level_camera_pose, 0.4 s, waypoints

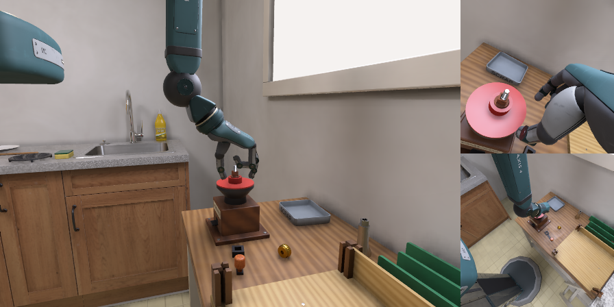R 16 170 618, 0 98 22, 100 -1 5, 33, tips 15 14 124, 15 80 125, 6 44 74. Base. Camera 1189, 0 19 98, 100 1 0
R504542405500598522600499505033t500500500i500500500m500500500 B500500500

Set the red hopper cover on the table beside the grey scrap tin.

R503538416499597523600499506034
